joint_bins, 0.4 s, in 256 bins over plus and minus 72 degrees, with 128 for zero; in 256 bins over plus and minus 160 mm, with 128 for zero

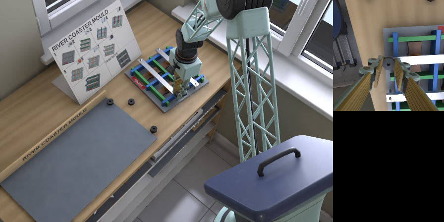R joints 31 38 117 0 25 -102, 611 -348 887, 0 0 -100, 95 -33 0, 28. Torso joints 121. Camera 72 567 2289, 30 -47 -83, -76 -65 9

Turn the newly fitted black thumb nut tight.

128 128 128 128 128 190 30 128
